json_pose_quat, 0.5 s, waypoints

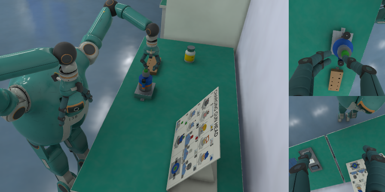R 323 -187 395, 0 0 -100, 0 100 0, 126, tips 0 -75 146, 12 74 147, -12 74 147. L 300 473 194, 0 -1 -100, -93 -37 1, 27, tips 0 22 145, 12 -21 146, -12 -22 146. Base. Camera 867 -711 1067, -35 69 -64, 88 47 3
{"right": {"position": [0.323, -0.187, 0.395], "rotation": [0.002, 0.000, 1.000, 0.000], "gripper": 0.126, "thumb": [0.000, -0.075, 0.146], "index": [0.012, 0.074, 0.147], "middle": [-0.012, 0.074, 0.147]}, "left": {"position": [0.300, 0.473, 0.194], "rotation": [0.004, 0.827, -0.562, 0.001], "gripper": 0.027, "thumb": [0.000, 0.022, 0.145], "index": [0.012, -0.021, 0.146], "middle": [-0.012, -0.022, 0.146]}, "base": [0.000, 0.000, 0.000]}

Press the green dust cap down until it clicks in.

{"right": {"position": [0.322, -0.187, 0.395]}, "left": {"position": [0.300, 0.473, 0.190], "rotation": [0.003, 0.827, -0.562, 0.001]}}
